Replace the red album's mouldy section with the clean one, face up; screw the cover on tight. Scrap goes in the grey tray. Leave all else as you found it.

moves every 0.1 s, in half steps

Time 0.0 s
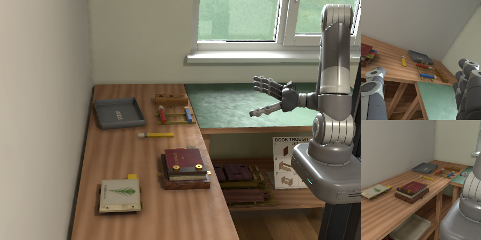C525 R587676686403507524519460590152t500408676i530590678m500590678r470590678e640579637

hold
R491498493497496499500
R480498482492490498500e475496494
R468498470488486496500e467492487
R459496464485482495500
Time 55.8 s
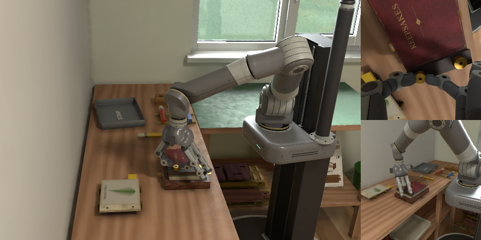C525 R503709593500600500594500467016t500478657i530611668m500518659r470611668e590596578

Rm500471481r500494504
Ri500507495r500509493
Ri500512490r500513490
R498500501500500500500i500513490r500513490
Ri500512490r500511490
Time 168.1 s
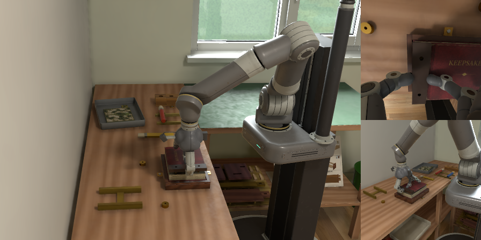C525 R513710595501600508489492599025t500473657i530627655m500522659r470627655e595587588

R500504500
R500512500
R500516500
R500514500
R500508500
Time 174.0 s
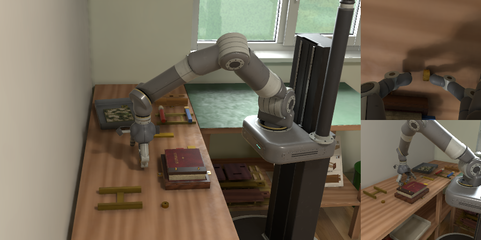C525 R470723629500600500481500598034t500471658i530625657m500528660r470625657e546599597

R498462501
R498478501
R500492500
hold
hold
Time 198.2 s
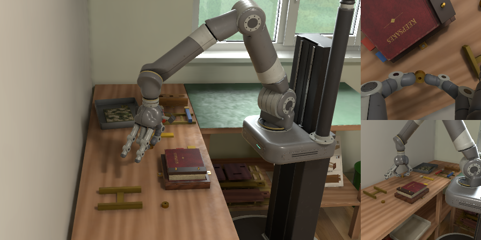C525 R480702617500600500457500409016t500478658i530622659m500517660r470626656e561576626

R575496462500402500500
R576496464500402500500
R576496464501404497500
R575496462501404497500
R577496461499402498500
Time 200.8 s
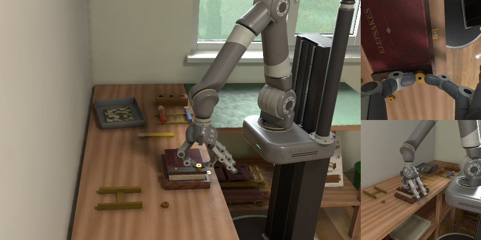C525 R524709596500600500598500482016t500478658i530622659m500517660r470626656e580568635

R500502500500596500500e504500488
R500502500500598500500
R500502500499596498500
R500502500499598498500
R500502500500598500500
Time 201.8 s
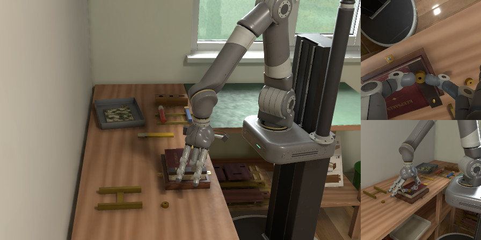C525 R524709595500600500455500411016t500478658i530622659m500517660r470626656e582568631

R499502503500598500500
R499502503500600500500
R499502503500602500500
R500502504500602500500e509502488
R500502504500602500500
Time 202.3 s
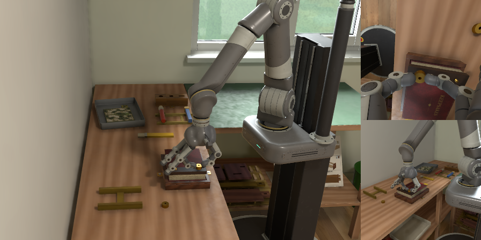C525 R523709595500600500401500486016t500478658i530622659m500517660r470626656e583569629

R502502503500602500500
R502502503500602500500
R502502503500602500500
R502502503500602500500
R504502502500602500500
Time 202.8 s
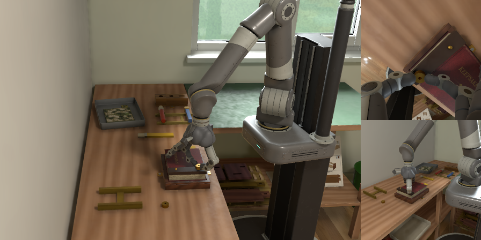C525 R523709596500600500433500574016t500478658i530622659m500517660r470626656e584569627

R504502502500602500500
R504502502500602500500
R504502500502602499500
R504502500502602499500e513504478
R504502500500602500500
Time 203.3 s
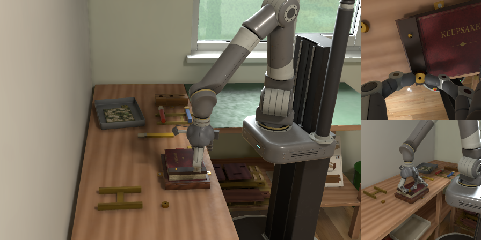C525 R524709596500600500524500597016t500478658i530622659m500517660r470626656e587569624

R504502500500602500500
R503502501499582498500
R502502499500542500500
hold
hold
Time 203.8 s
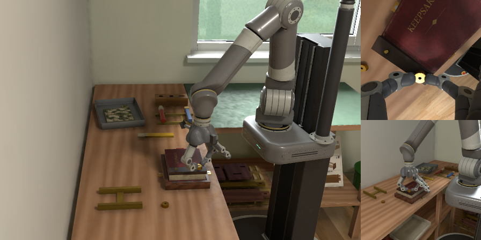C525 R524709596499600500573501568016t500478658i530622659m500517660r470626656e589570622

R502502499501496497500t500515492i500501499m500476485
R502502499502494499500t500506497i500501500m500490495
R500502500500492500500t500499500m500500501
R500502500500490500500t500498500i500499501m500502500
R499500498500484500500t500496500i500499501m500503500
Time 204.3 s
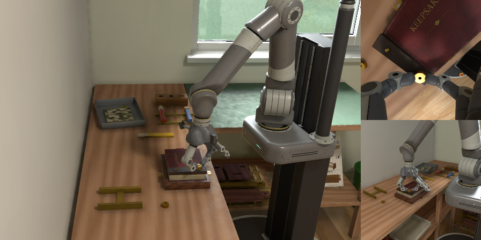C525 R524709596500600500569500572019t500476658i530622659m500519661r470626656e588570622

R499500498500472500500t500496500i500501499m500504500
R500500500500442500500t500492500m500509500
R500500500500414500500t500496500i500503498m500509499
R500500500500404500500i500503497m500505499r500499501
R500500500500404500500m500501500
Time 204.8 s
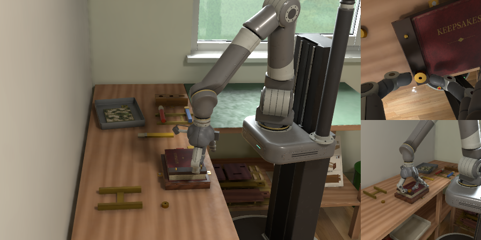C525 R524709596500600500515500599034t500470658i530623659m500528660r470625656e587569625

R500500500500402500500
R500500500500402500500
R500498500500402500500
R500498500500402500500
R500500500500402500500
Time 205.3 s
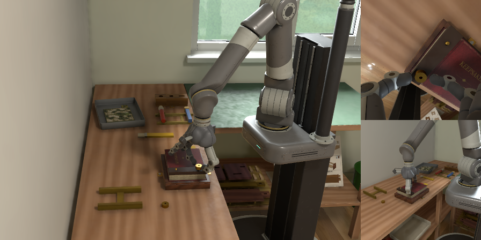C525 R524709596500600500428500569034t500470658i530625657m500528660r470625657e585569628

R500500500500404500500
R500500500500404500500
R500500500500402500500
R500500500502402499500
R500500500500402500500
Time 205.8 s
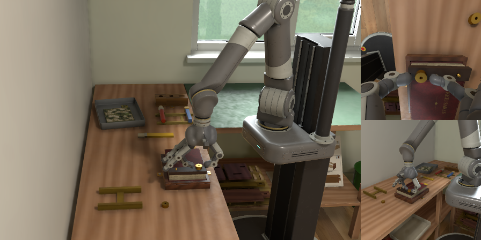C525 R524709596500600500402500482034t500470658i530625657m500528660r470625657e583568630

R500500500500402500500
R501500502500404500500
R500500500500404500500
R498500501500402500500
R498500501500402500500
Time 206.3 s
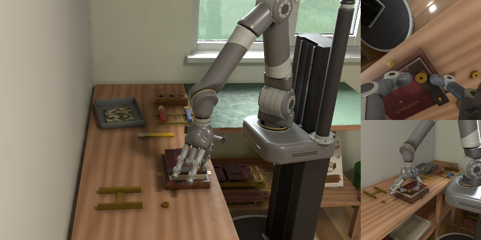C525 R524709596500600500458500409034t500470658i530625657m500528660r470625657e582568632

R500500500500404500500
R500500500500404500500
R500500500500402500500e502500499
R500500500500402500500
R500500500501402502500
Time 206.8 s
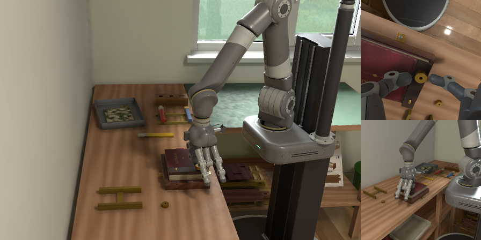C525 R524709596500600500549499413034t500470658i530625657m500528660r470625657e581568633

R498498501501404502500
R500500500500404500500
R500500500500402500500
R500500500500410500500
R500500500500444500500
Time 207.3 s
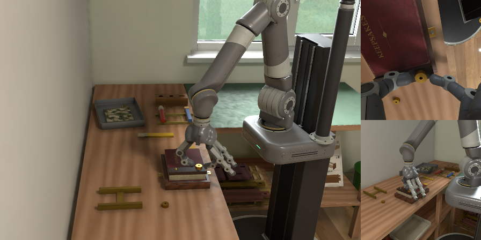C525 R524709596500600499599500487034t500470658i530625657m500528660r470625657e580568634

hold
hold
hold
Rt500506500m500495500
hold
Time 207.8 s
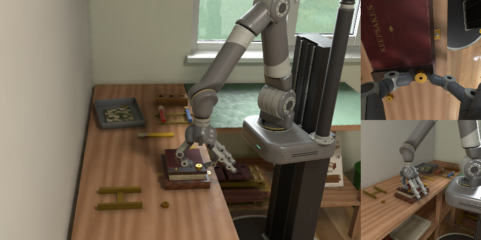C525 R524709596500600500600500495032t500471658i530625657m500527660r470625657e580568634

Rm500495500
Rt500503500m500495500
Rt500502500m500495500
Rt500502500m500495500
Rt500503500m500500499
Rt500504500
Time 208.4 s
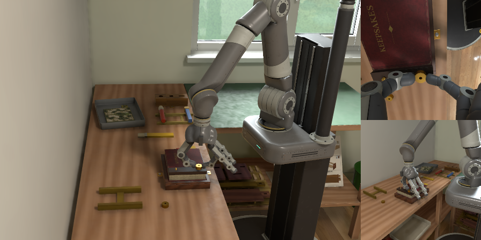C525 R524709596500600500600500495020t500478658i530625657m500521660r470625657e580568634

Rt500502498i500499501m500493497
Rt500508495i500494505m500481491r500497503
Rt500514491i500493506m500472484r500493506
Rt500517490i500492506m500471482r500491508
Rt500518490i500492506m500471482r500492506
Ri500492506r500492506
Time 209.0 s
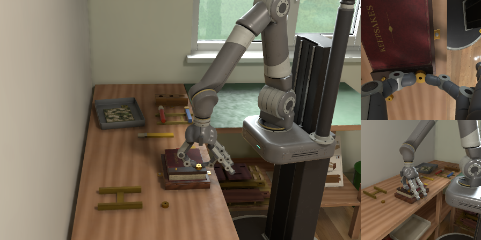C525 R524709596500600500600500495016t500479657i530616664m500518660r470616665e580568634

Ri500492505r500493505
Ri500492505m500470481
Ri500492505
Ri500514489r500507495
Rr500507495
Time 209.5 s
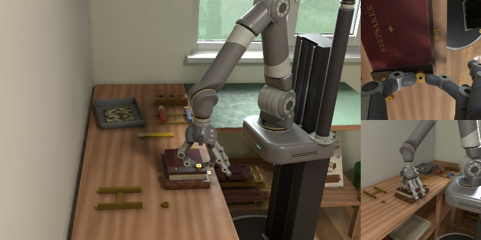C525 R524709596500600500600500495016t500479658i530608669m500518660r470607671e580568634

Ri500516488
Rr500507495
hold
Ri500503497r500507495
Rr500506495
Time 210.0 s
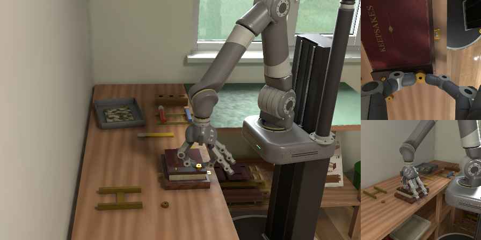C525 R524709596500600500600500495016t500479658i530624657m500518660r470615665e580568634

hold
hold
hold
Ri500500501r500506495
hold
Rr500506495
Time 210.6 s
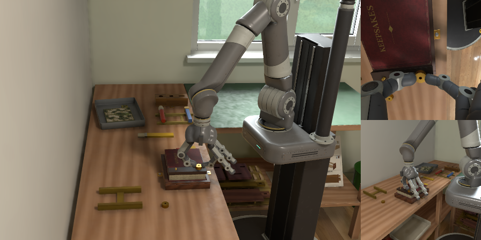C525 R524709596500600500600500495016t500479658i530627655m500518660r470619662e580568634

Ri500499500r500506494
Rr500506494
Ri500501499r500506494
hold
hold
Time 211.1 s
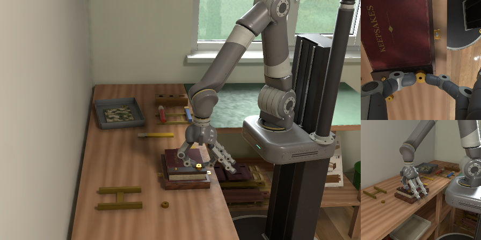C525 R524709596500600500600500495016t500479658i530624657m500518660r470622659e580568634

hold
R500500500500540500500
R500500500500582500500
R498502501500596500500
R498502501500596500500
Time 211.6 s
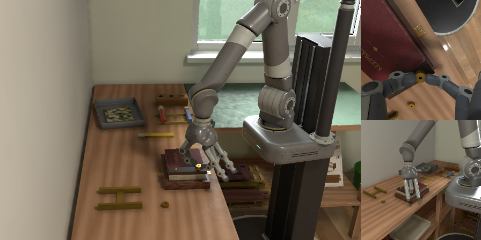C525 R524709596500600500580500440016t500479658i530625657m500518660r470622659e581568634

R498500501499596498500
R499500503499596498500
R499502503500596500500
R501502502500596500500
R501502502500596500500
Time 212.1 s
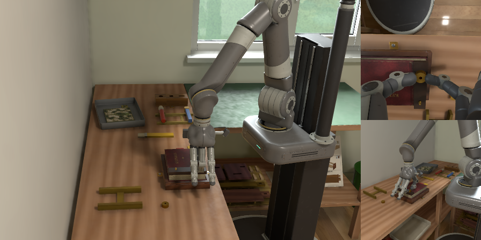C525 R524709596500600500499500400016t500479658i530625657m500518660r470622659e581568633

R501502502499596498500e504500488
R501502502499596498500
R501502502500596500500
R501502502500596500500
R501502502500596500500
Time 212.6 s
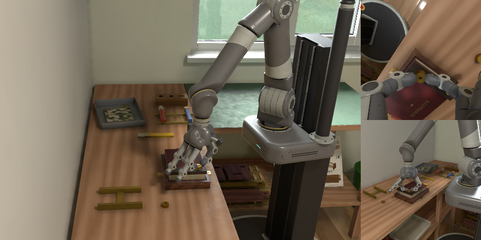C525 R523709596500600500419500441016t500479658i530625657m500518660r470622659e583568631

R501502502500596500500
R503502501500596500500
R503502501500596500500
R503502501499598498500
R503502501499600498500
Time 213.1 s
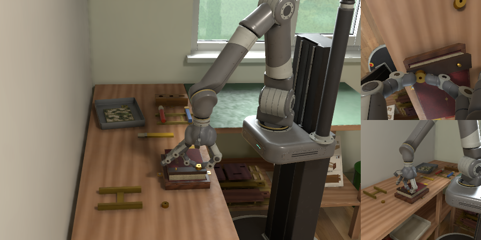C525 R523709596500600500405500531016t500479658i530625657m500518660r470622659e583569629

R503502501500600500500
R503502501500600500500
R503502501500600500500e510502485
R503502501500600500500
R502502499500600500500
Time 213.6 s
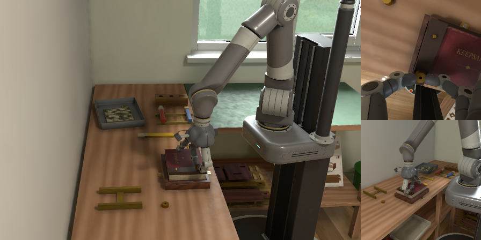C525 R524709596499600500472500596015t500479658i530625657m500518660r470622659e586569627

R502502499500602500500
R502502499499602498500
R502502499499600498500
R502502499502600499500
R502502499502588499500
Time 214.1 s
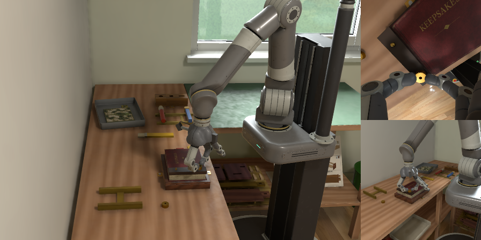C525 R524709596500600500564500577015t500479658i530625657m500518660r470622659e588569623

R500502500500550500500
hold
hold
R500502500500496500500t500516491m500473483r500505495
R500502500500492500500t500507496i500501499m500486493r500503498
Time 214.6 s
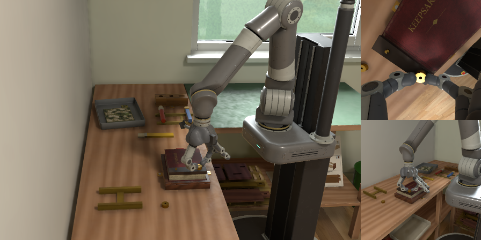C525 R524709596500600500573500569016t500479658i530625657m500518660r470623659e588570622

R500502500500492500500t500499500i500501500m500499500r500501500
R500502500500490500500t500498500i500501500m500501500
R500502500500482500500t500497500m500503500r500499501
R500502500500470500500t500496500m500504500
R500502500500442500500t500492500i500501499m500509500
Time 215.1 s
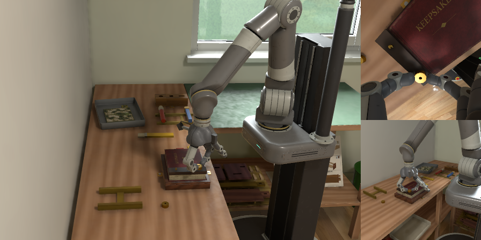C525 R524709596500600500557500582023t500475658i530621660m500522661r470623659e588569623

R500500500500414500500t500492500r500501499
R500498500500404500500t500496500i500505496m500505499
R500498500500402500500m500501499r500502498
R500500500500402500500i500502498
R500500500500402500500t500501500
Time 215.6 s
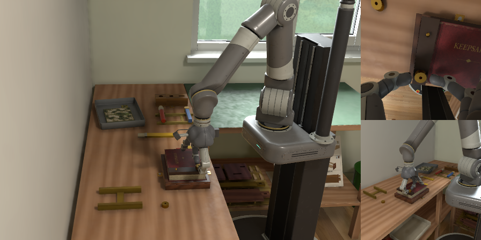C525 R524709596500600500468500595034t500470658i530625657m500528660r470622659e585569627

R500500500500404500500r500503497
R500500500500404500500
R500500500500402500500
R500500500500402500500
R500500500500402500500
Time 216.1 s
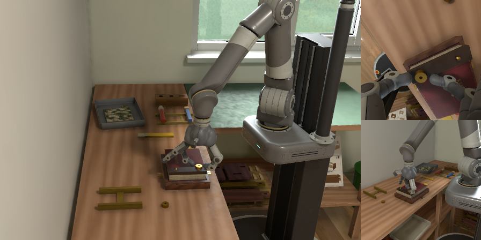C525 R524709596500600500404500529034t500471658i530624657m500528660r470622659e584568629

R500500500500402500500
R500500500500402500500
R500500500500402500500
R500500500500404500500
R500500500500404500500
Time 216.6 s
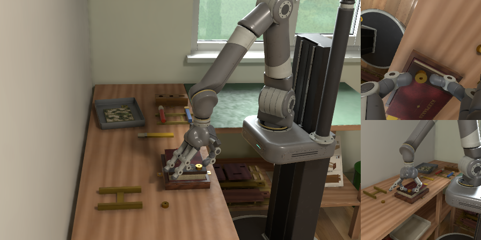C525 R524709596500600499421500439033t500471658i530624657m500528660r470622659e582568631

R498498501501402502500e502500499
R499498503501402502500
R501500502500402500500
R498500501502404499500
R500500500502404499500
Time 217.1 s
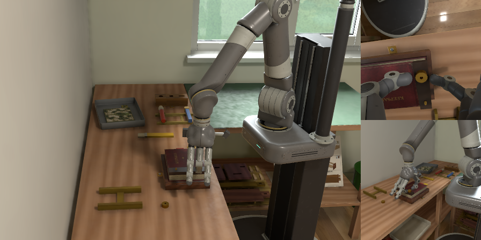C525 R524709596500600500503500400033t500471658i530624657m500528660r470622659e582568632

R502500499500402500500
R500500500500402500500
R498500501500402500500
R500500500500402500500
R500500500500402500500
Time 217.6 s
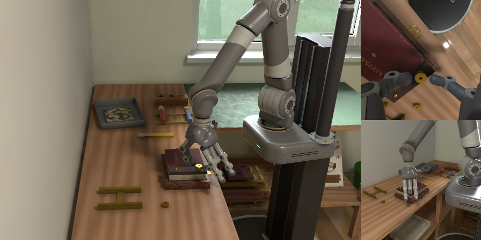C525 R524709596500600500584500445033t500471658i530624657m500528660r470622659e580568633

R500500500500404500500
R500500500500410500500
R500500500500444500500
hold
hold
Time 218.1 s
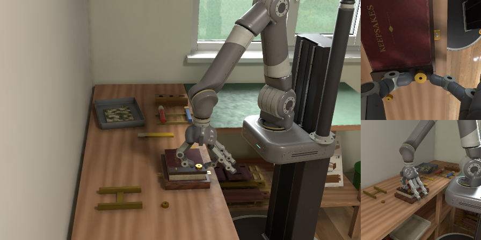C525 R524709596500600500600500496033t500471658i530624657m500528660r470622659e580568634

hold
Rt500505500m500495500r500503498
hold
hold
Rt500503500m500495500
Rm500495500
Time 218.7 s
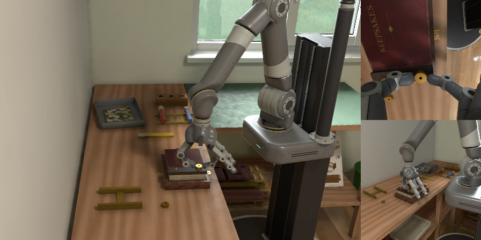C525 R524709596500600500600500495024t500475658i530624657m500522660r470624657e580568634

Rt500503500
Rt500503500m500499500
Rt500504500m500501500
Rt500502498i500499501m500494497r500499501
Rt500509495i500495505m500482491r500494505
Rt500515491i500493506m500473484r500493506
Rt500516490i500493506m500472482r500492506
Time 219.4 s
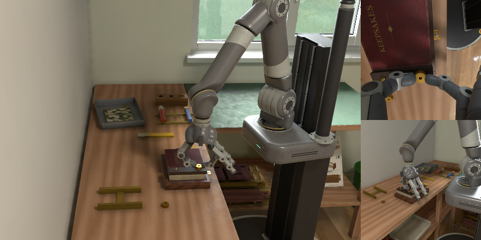C525 R524709596500600500600500495016t500479657i530620661m500518659r470620660e580568634

Rt500518490i500491507m500471482r500492506
Ri500493505r500492506
Rr500492505
Ri500498502r500492505
Rr500492505
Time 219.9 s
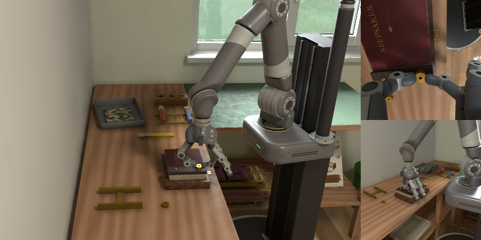C525 R524709596500600500600500495015t500479658i530607671m500518660r470608669e580568634

Ri500507495r500514490
Ri500511492
Ri500512491r500516488
Ri500509492r500509492
Ri500507494
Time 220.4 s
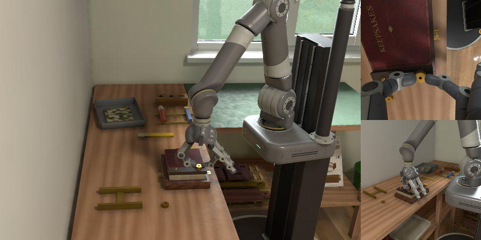C525 R524709596500600500600500495015t500479658i530619662m500518660r470623658e580568634

Ri500506494
hold
hold
hold
hold
R498500501500540500500
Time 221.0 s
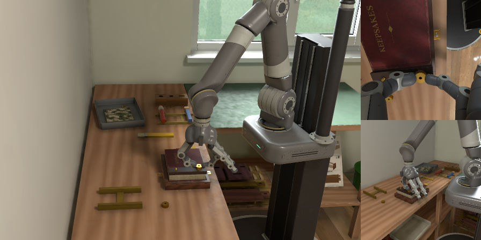C525 R524709596500600500600500495015t500479658i530620661m500518660r470626655e580568634

R498502501500582500500
R500502500500596500500
R500500500500598500500
R498502501500596500500
R498502501500596500500
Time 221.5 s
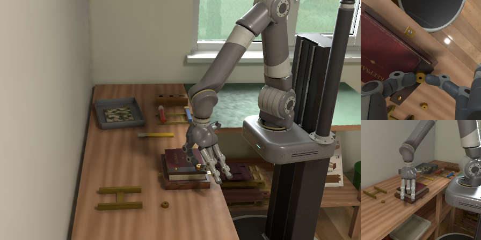C525 R524709596500600500560500420015t500479658i530620661m500518660r470626655e580568633

R498502501500596500500
R501502502500596500500e508500490
R501502502500596500500
R501502502500596500500
R501502502500596500500
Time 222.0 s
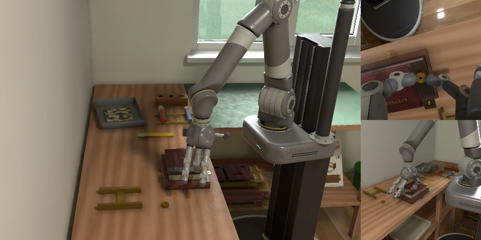C525 R524709596500600500472500404015t500479658i530620661m500518660r470626655e582568631

R501502502500598500500
R501502502500600500500
R501502502500598500500
R501502502500596500500
R503502501499598498500
